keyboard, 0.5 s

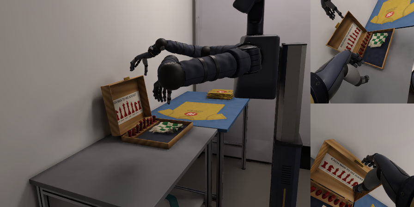R -114 211 1673, -25 96 11, -89 -27 37, 83, tips 15 -2 124, 21 96 125, 4 96 125, -13 97 121, -27 94 107. L 41 317 1312, 0 100 0, 36 0 -93, 42, tips 15 -18 124, 21 -75 125, 4 -75 126, -13 -76 121, -28 -77 109. Base. Camera 608, -1 24 97, 100 4 0

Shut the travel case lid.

R> a85 f30 w42 e4 j1
